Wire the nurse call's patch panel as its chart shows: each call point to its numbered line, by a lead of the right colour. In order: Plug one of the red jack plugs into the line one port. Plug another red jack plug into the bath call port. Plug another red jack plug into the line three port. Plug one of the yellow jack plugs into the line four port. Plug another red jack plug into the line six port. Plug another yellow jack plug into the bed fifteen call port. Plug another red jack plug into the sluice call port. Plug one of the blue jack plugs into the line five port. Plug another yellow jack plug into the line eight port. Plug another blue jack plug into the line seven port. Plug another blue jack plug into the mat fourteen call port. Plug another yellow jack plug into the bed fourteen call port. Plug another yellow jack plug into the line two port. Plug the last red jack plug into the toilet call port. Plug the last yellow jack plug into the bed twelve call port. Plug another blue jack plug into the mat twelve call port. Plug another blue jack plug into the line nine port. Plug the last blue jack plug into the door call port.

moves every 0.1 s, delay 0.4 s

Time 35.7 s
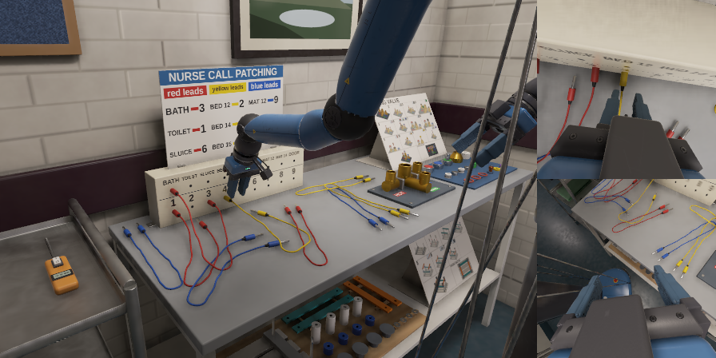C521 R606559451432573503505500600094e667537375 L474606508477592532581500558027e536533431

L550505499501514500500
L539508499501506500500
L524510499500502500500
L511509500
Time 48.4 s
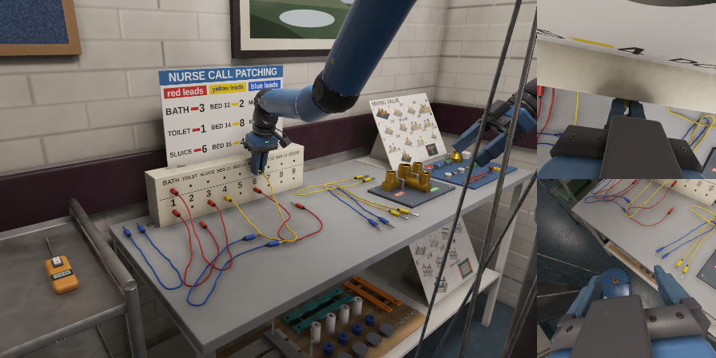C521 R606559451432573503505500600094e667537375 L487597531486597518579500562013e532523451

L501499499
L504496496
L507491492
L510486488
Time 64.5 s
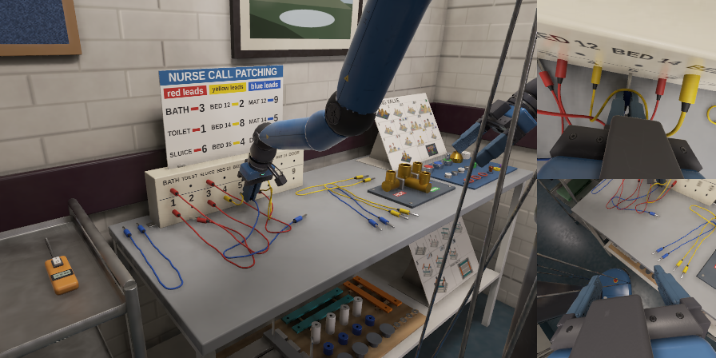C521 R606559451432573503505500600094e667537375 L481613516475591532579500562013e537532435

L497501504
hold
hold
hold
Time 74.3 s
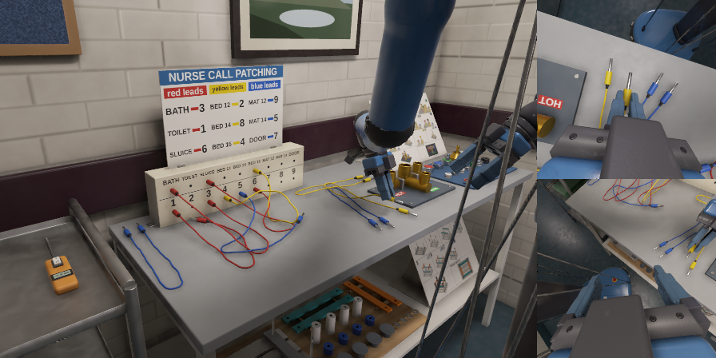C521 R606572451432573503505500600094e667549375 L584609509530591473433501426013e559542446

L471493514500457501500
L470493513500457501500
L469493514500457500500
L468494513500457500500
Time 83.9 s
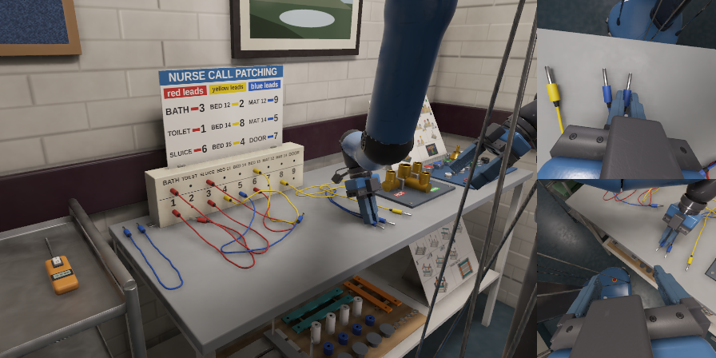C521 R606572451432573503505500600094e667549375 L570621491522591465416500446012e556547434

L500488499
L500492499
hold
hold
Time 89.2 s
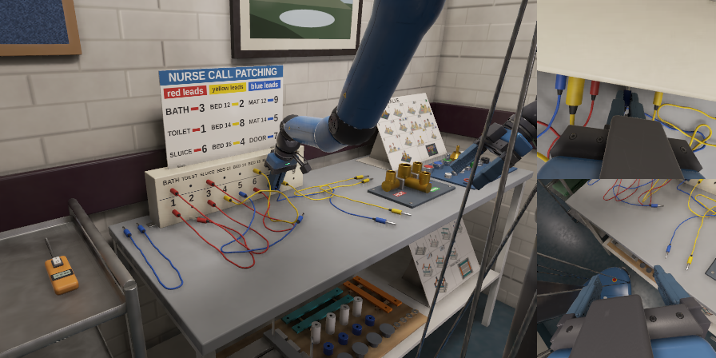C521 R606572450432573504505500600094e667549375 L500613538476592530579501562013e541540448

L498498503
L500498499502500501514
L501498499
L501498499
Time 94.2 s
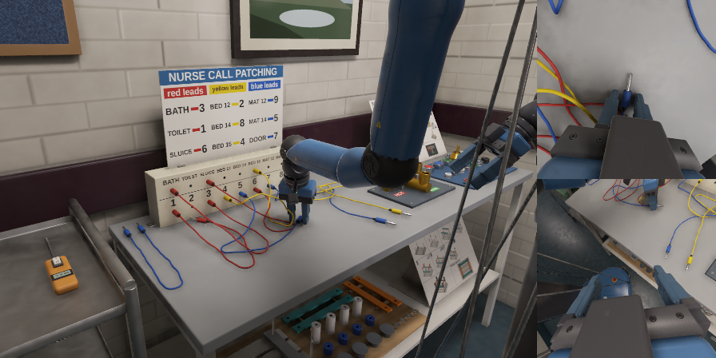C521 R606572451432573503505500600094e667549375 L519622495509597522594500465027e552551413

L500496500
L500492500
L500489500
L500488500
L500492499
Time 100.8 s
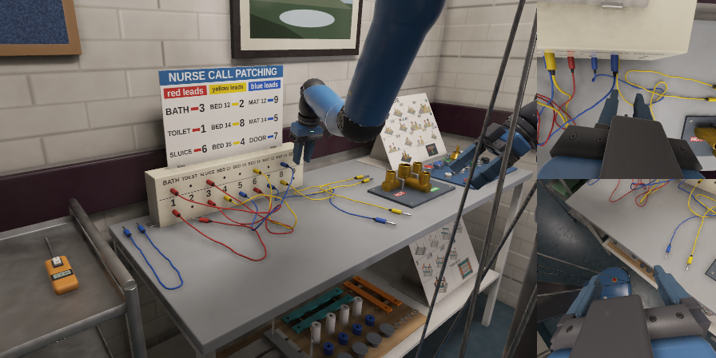C521 R606572451432573503505500600094e667550375 L525591540490597521590500543030e547540449

L533504488500541500500
L533503488500542500500
L533503486500542499500
L532504485500542499500
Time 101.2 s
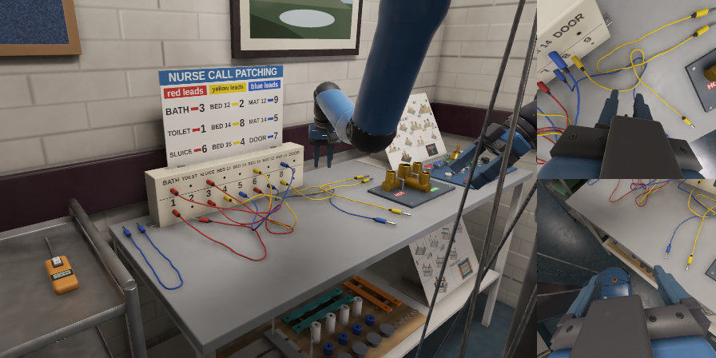C521 R606572451432573503505500600094e667550375 L541593535504597523599500483030e550543443

L531504485500542500500
L530503485500542500500
L530503485500541499500
L530503484500541499500
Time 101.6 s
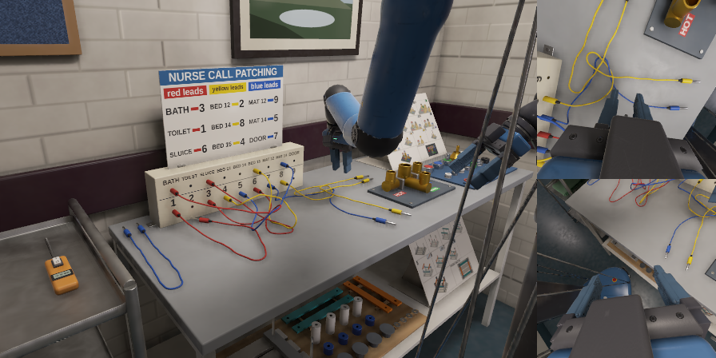C521 R606572451432573503505500600094e667550375 L556595529517597516569500428030e553545440

L530504483500541500500
L531506484500540500500
L532511484500534499500
L532516484500527499500
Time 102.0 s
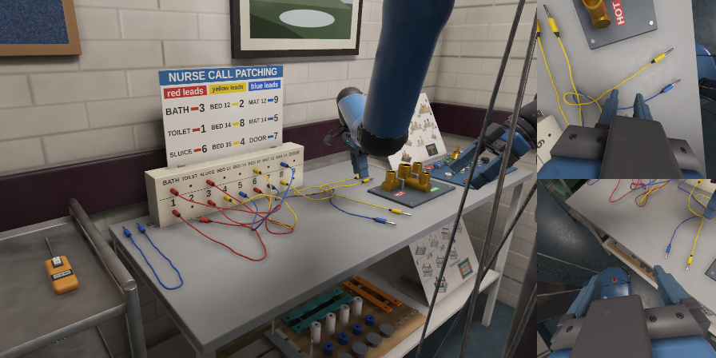C521 R606572451432573503505500600094e667549375 L570596522523597503512500401030e556544441

L525522488500516500500
L516526493500506500500
L508522497
L503514499
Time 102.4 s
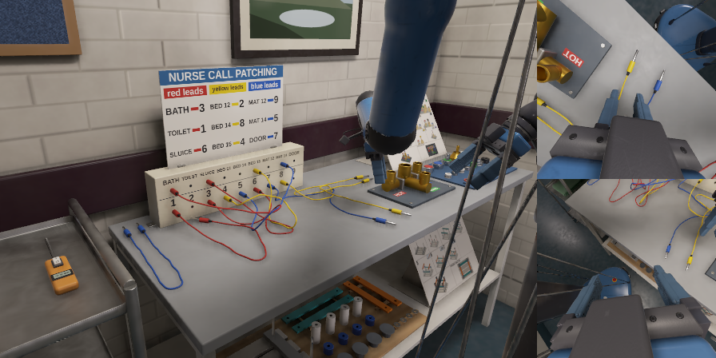C521 R606572451432573503505500600094e667549375 L583600515521597489455500411030e560544442

L500507500500500500500
hold
hold
hold
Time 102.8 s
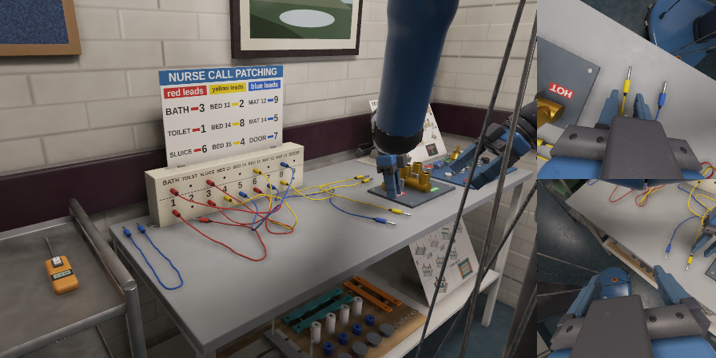C521 R606572451432573503505500600094e667550375 L591610511519597486442500419030e563544442

L501503499
L502508498
L503513497
L504517496501500500500
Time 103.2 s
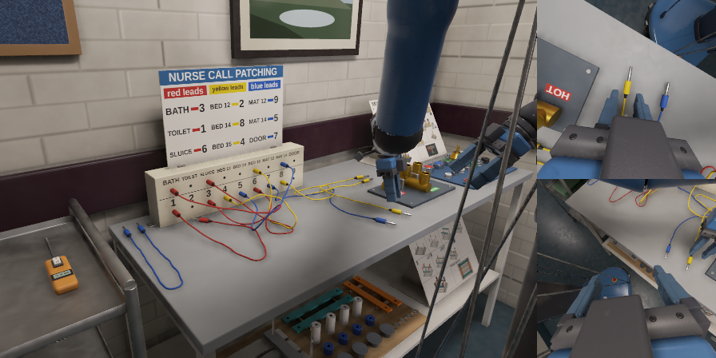C521 R606572451432573503505500600094e667549375 L591612511519597486442500419030e563543442

L504516497
L503513498
L501508499
L500505499500500500470
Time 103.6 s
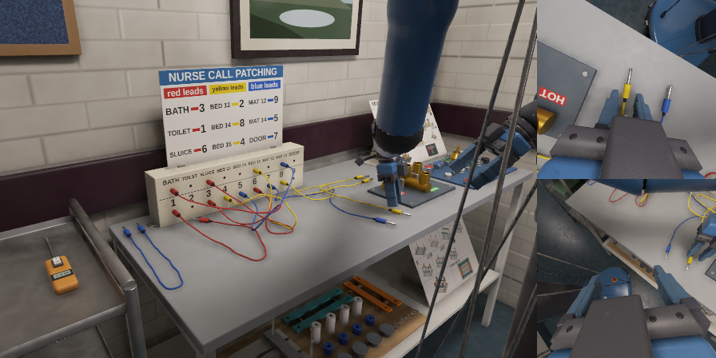C521 R606572451432573503505500600094e667550375 L592616510519597486442500419030e564543442

hold
hold
hold
hold
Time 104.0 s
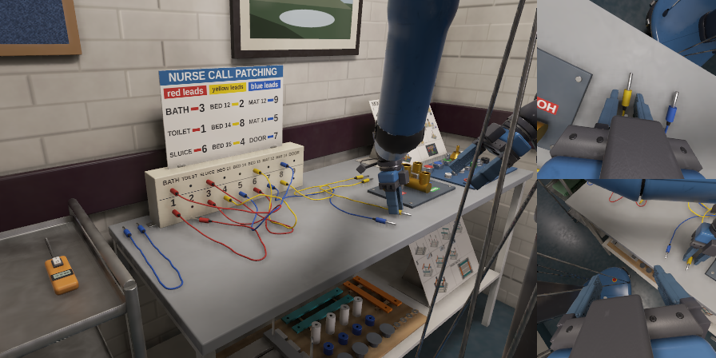C521 R606572451432573503505500600094e667549375 L593621509519597486442500419030e564543442

hold
L500499500
L500493500
L500485500
L497473500500497500500
L492463500500493500500
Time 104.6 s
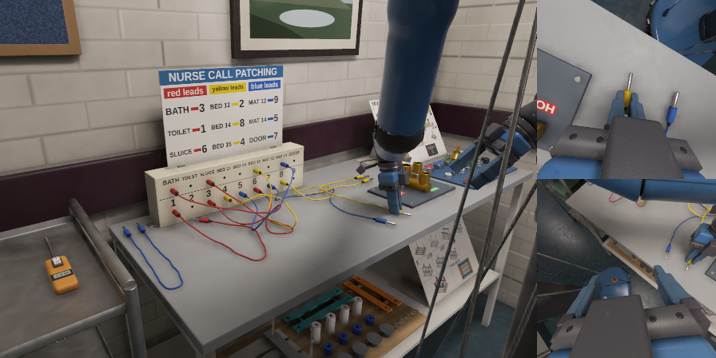C521 R606572451432573503505500600094e667550375 L593622509519597486442500419013e564543442

L481461501499486500500
L470466502499478500500
L462477503499470499500
L458487504500464500500
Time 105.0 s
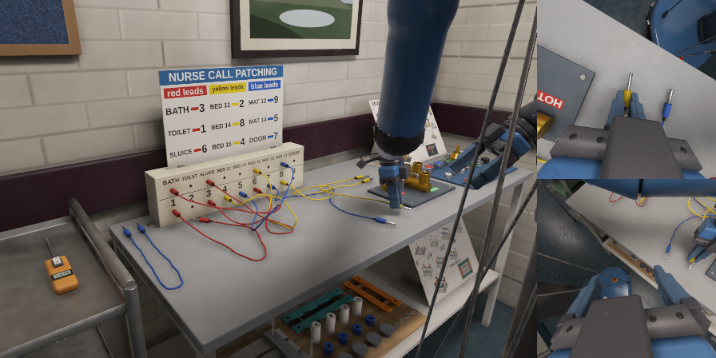C521 R606572451432573503505500600094e667550375 L593615510519597487444501417013e564544440

L456492504500460500500
L457494505500460500500
L458496505499460500500
L457496504499460501500
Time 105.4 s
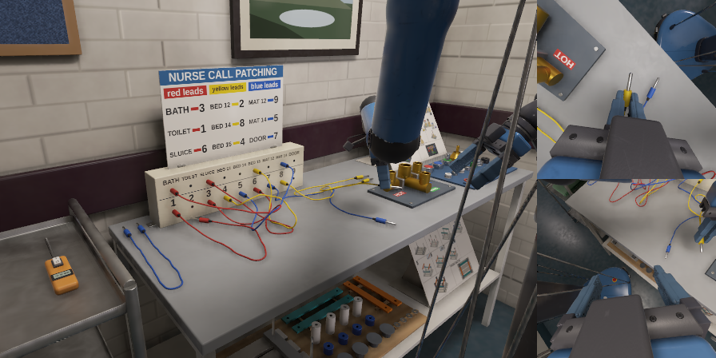C521 R606572451432573503505500600094e667550375 L581601511523597494472500404013e559547435

L456496504500460501500
L455495504500460500500
L455495503500460500500
L455496502500460501500
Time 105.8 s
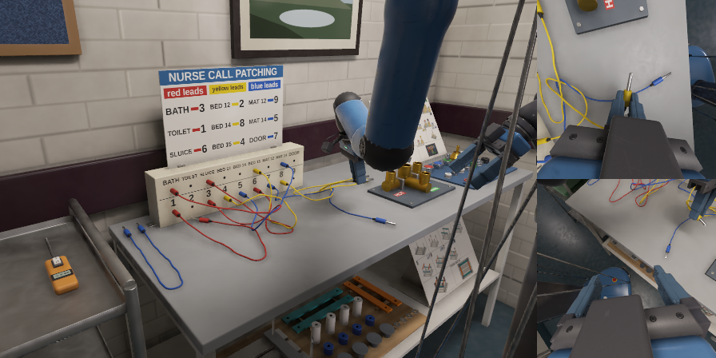C521 R606572451432573503505500600094e667549375 L562598513523597508533500406013e554548429

L455496501500460501500
L454495501500460500500
L454495501500460500500
L453495500500460500500
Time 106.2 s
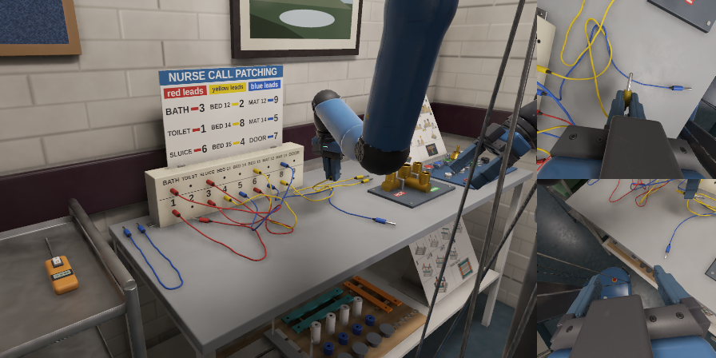C521 R606572451432573503505500600094e667549375 L542596514515597519581499442013e551549426

L451495499500461501500
L448495499499463501500
L445496499499469500500
L444498499500477500500
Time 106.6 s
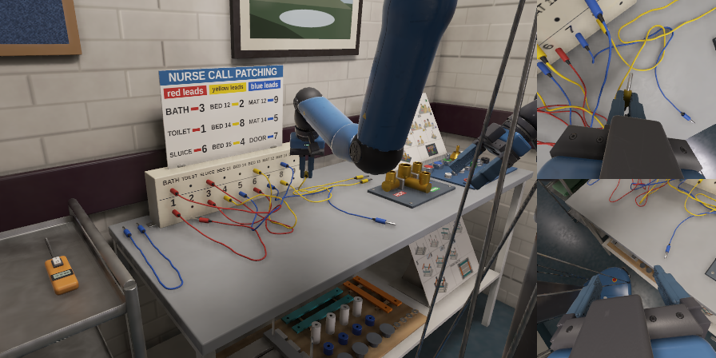C521 R606572451432573503505500600094e667549375 L522594515501597524600499499013e549549426

L452504499500487501500
L464509499500495501500
L481511499
L494511499
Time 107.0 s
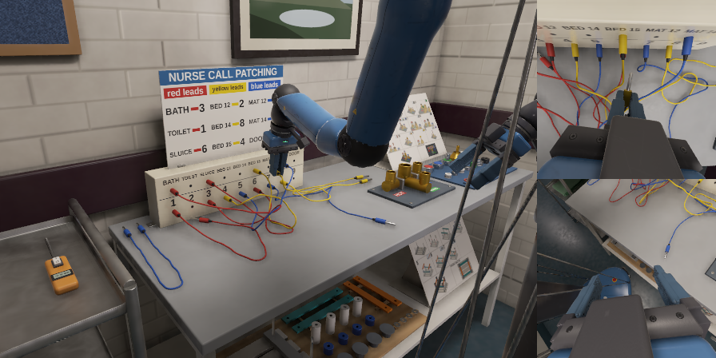C521 R606572451432573503505500600094e667549375 L499592514488597520586499552013e542546432

L500506500
L501502500500500500500
hold
hold
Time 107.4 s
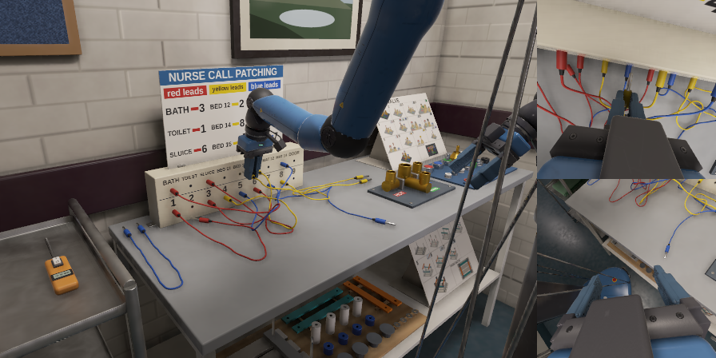C521 R606572451432573503505500600094e667549375 L483596514486597519579500562013e536544437

L498499503
L496498505
L495499506
L495500506
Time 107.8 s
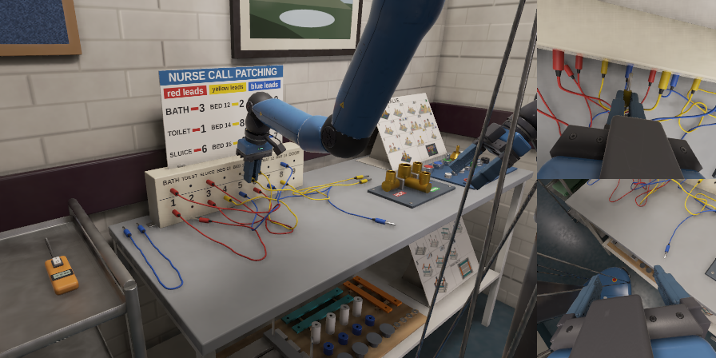C521 R606572451432573503505500600094e667549375 L483597514485597519579500562013e536544436

L495499507
L494500508
L493499509
L492499510
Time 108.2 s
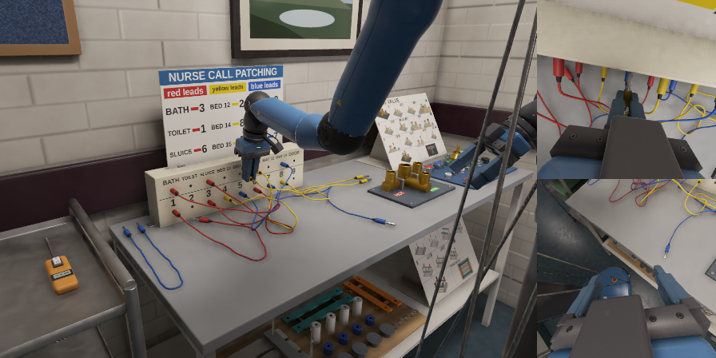C521 R606572451432573503505500600094e667549375 L481597516486597519579500562013e534543438

L490500512
L490499512
L489500514
L490500513
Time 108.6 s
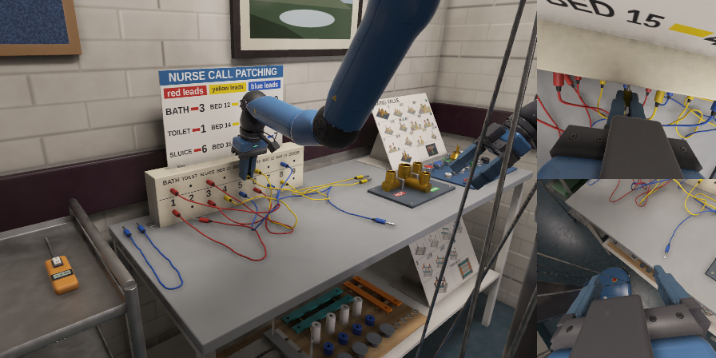C521 R606572451432573503505500600094e667549375 L479597519486597518579500562013e532541442

L493500509
hold
hold
hold
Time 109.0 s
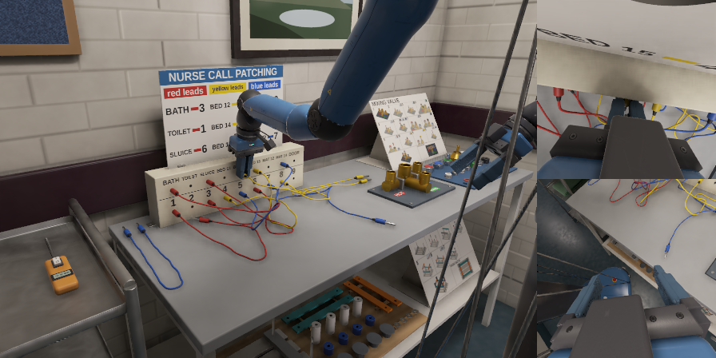C521 R606572450432573504505500600094e667550375 L477597522487598517579500562013e529538446

L496500504
L500500500501500501514
L500500499501500501500
hold
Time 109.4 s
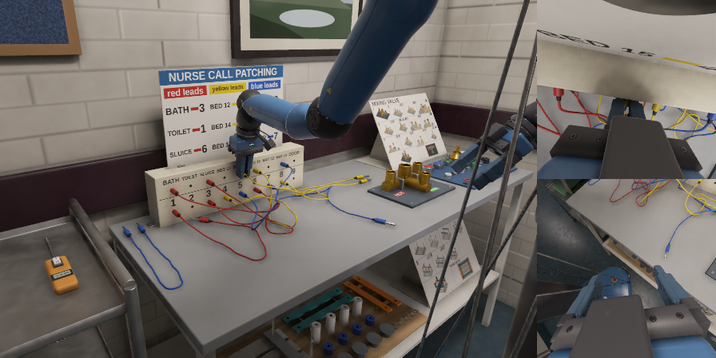C521 R606572450432573504505500600094e667549375 L477597522487598517579500562013e529537447

hold
hold
L500499500
hold
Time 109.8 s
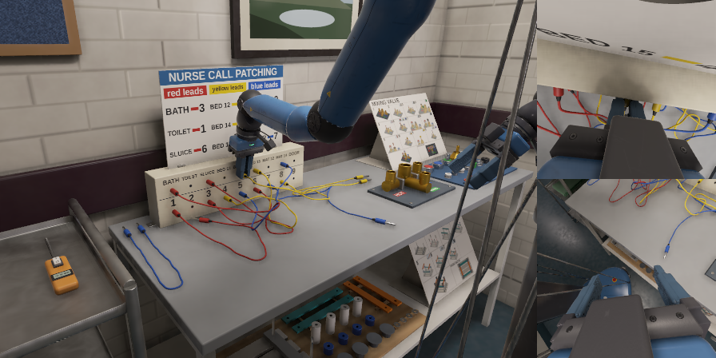C521 R606572451432573503505500600094e667550375 L477597522486597518579500562013e530538445

hold
hold
hold
L501499499
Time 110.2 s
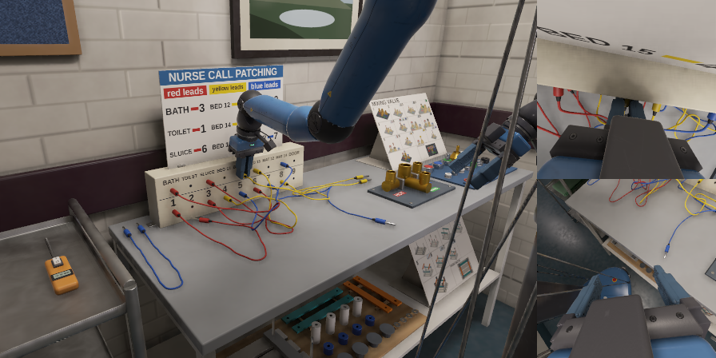C521 R606572451432573503505500600094e667550375 L476597522486597519579500562018e530538445

L503496496
L507491492
L512485491500501500500
L517480493500501500503
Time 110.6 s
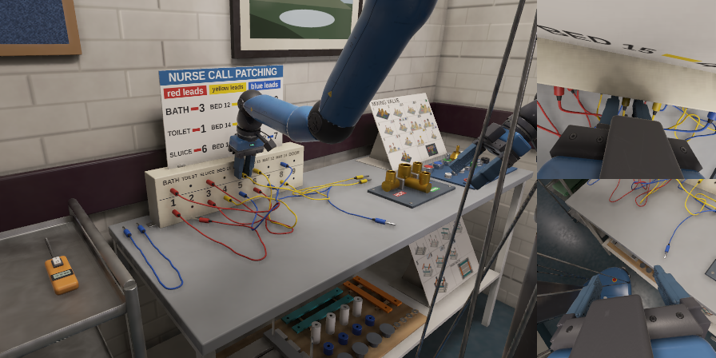C521 R606572451432573503505500600094e667549375 L477597522485597519579500562027e530538445

L526480505500503500500
L535483518500508500500
L544483527501515501500
L551481532502522501500
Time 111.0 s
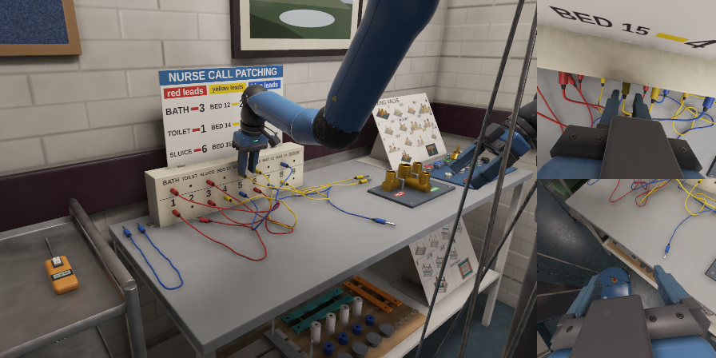C521 R606572451432573503505500600094e667550375 L481592519486597519579500561027e532541442

L553481532503528501500
L553481530503532501500
L552481529503534500500
L552481529504534499500
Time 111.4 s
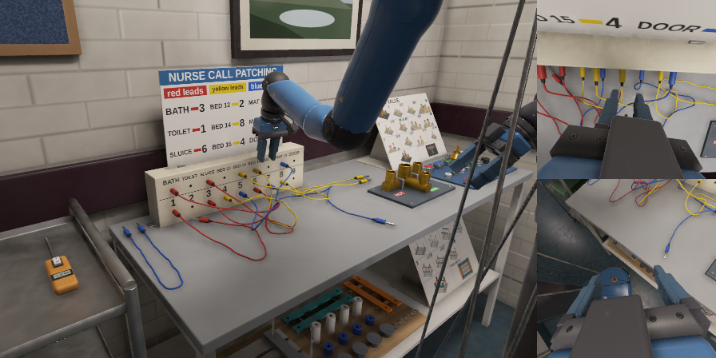C521 R606572451432573503505500600094e667550375 L497584527488597522588500547030e538542443

L552481529504533499500
L552482528503533499500
L552481528503533498500
L551481527503533498500
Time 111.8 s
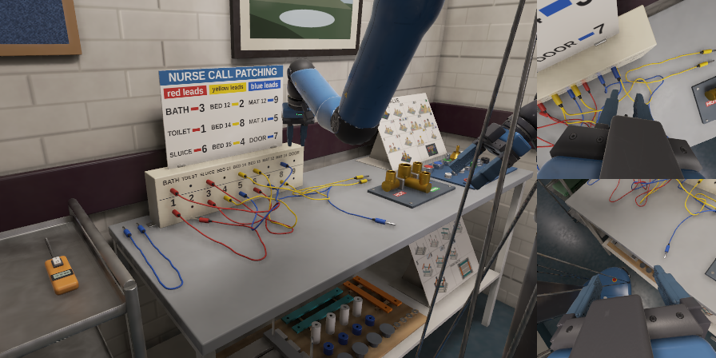C521 R606572451432573503505500600094e667550375 L521575541500595530600500500030e543540448

L551481527503533497500
L551481527503532497500
L551480527503528497500
L549481527502522498500
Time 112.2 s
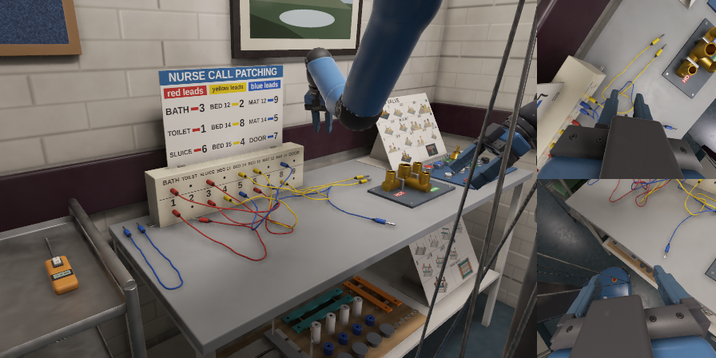C521 R606572451432573503505500600094e667550375 L544567553517594530587500451030e546535458

L542483523501514499500
L534486519501508499500
L523491513
L512494507
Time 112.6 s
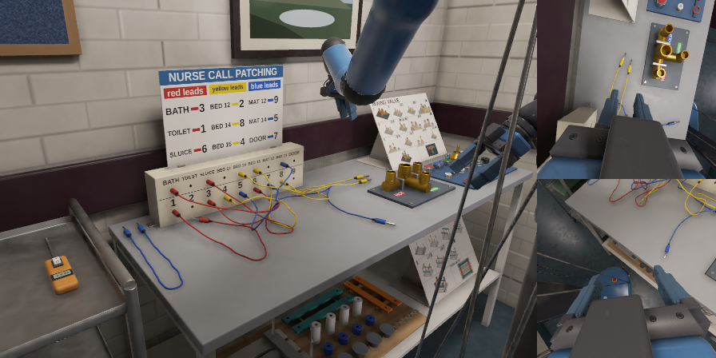C521 R606572451432573503505500600094e667549375 L567559565533592522557500418030e551523472

L505497503500500500500
hold
hold
hold
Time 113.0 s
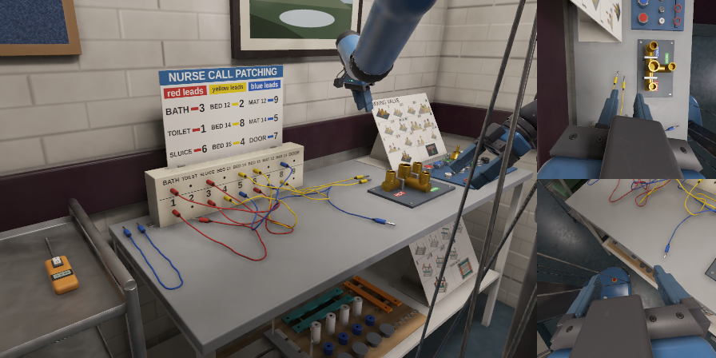C521 R606572451432573503505500600094e667549375 L580554573536591519547500412030e557511482

R500501500 L500501500
R500504500e500504500 L500504500e500504500
R500509500e500510500 L500509500e500510500
R500514500e500516500 L500514500e500515500
R500518500e500519500 L500518500e500519500
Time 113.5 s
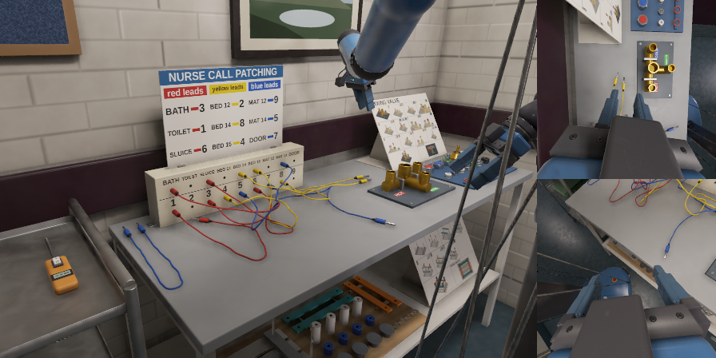C521 R606572451432573503505500600094e667550375 L581554573536591519547500412030e558510483

R500522500e500520499 L500522500e500521500
R500526500e500520498 L500526500e500521499
R500524500e500520499 L500524500e500521499
R500520499e500520500 L500520500e500521500
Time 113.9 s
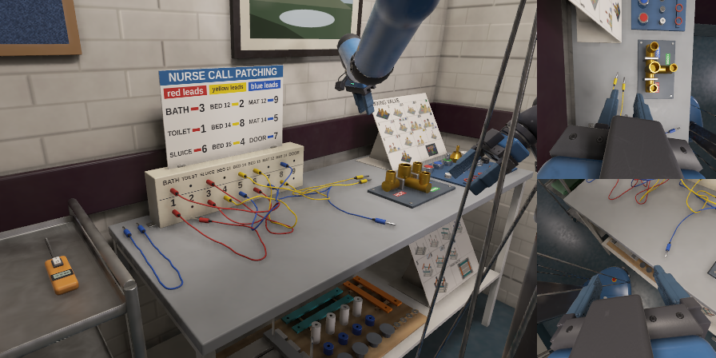C521 R606576451432573503505500600094e667553375 L581558573536591519547500412030e558514483

R500519500e500520500 L500518500e500521500
R500520500e500520500 L500520500e500521500
R500521500e500520500 L500521500e500521500
R500520500e500520500 L500520500e500521500
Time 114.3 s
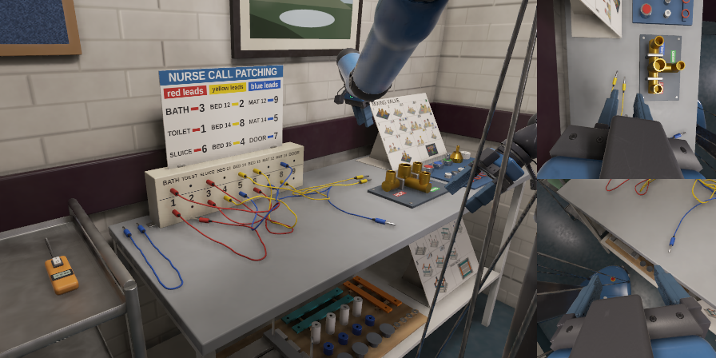C521 R606587451432573503505500600094e667562374 L581569573536591519547500412030e558523483

R500520500e500520500 L500520500e499521500
R500519500e500520500 L500519499e500521500
R500520499e500520500 L499519499e500521500
R500519499e500520500 L500519500e500520500
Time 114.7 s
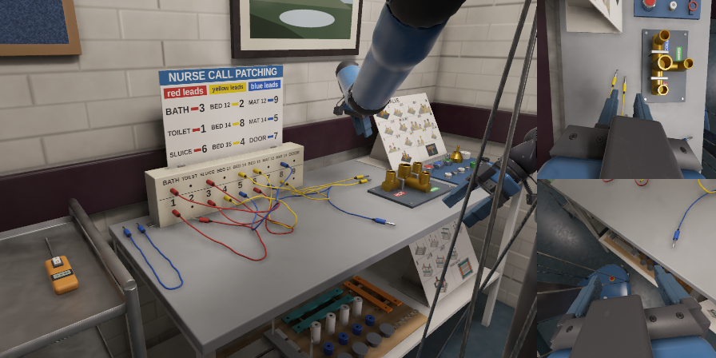C521 R606596451432573503505500600094e667571374 L581578573536591519547500412030e558532483

R500519500e500520500 L500520500e500520500
R500520500e500520500 L500520500e500520500
R500520500e500520500 L500520500e500520500
R500519500e500520500 L500519500e500520500
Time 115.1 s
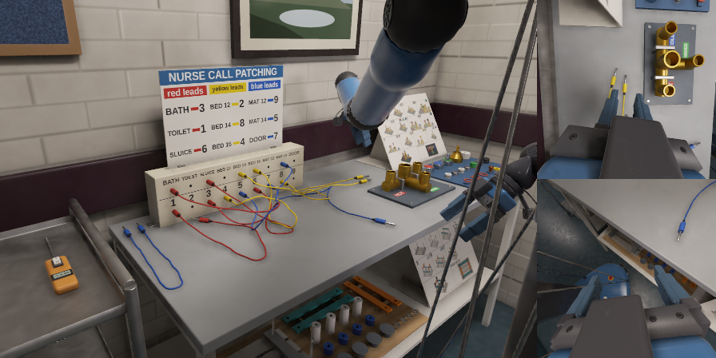C521 R606605451432573503505500600094e667580374 L581586573536591519547500412030e558541483

R500519500e500520500 L500519500e500520500
R500520500e500520500 L500519500e500520500
R500520500e500520500 L500519500e500520500
R500520500e500520500 L500520500e500520500
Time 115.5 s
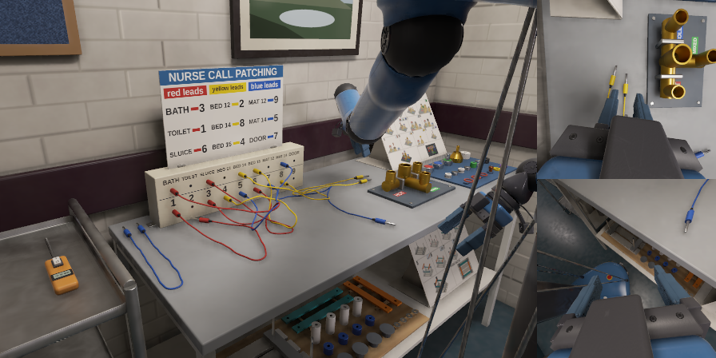C521 R606614451432573503505500600094e667589374 L581596573536591519547500412030e558550483

R500518500e500520500 L500519500e500521500
R500514500e500521501 L500514500e500520500
R500509500e500516501 L500509499e500515500
R500504499e500507500 L500504499e500507500
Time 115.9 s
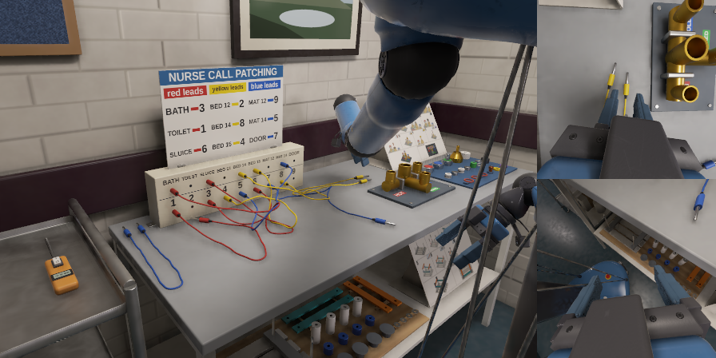C521 R606622451432573503505500600094e667598374 L581604573536591519547500412030e558559483

hold
L500500500
R500501500
hold
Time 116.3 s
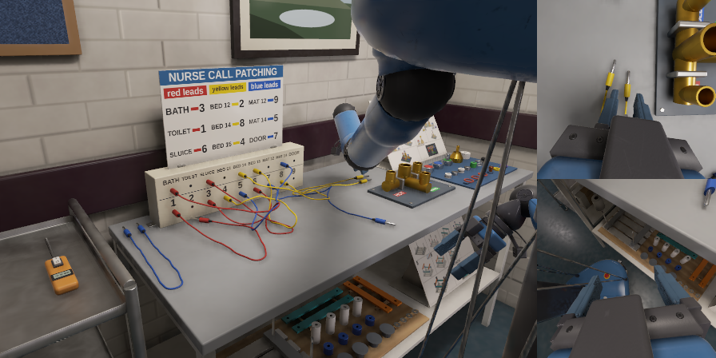C521 R606629451432573503505500600094e667607375 L581611573536591519547500412030e558567483

hold
L501503500500499500500
L502506500500498500500
L504512500500496500500
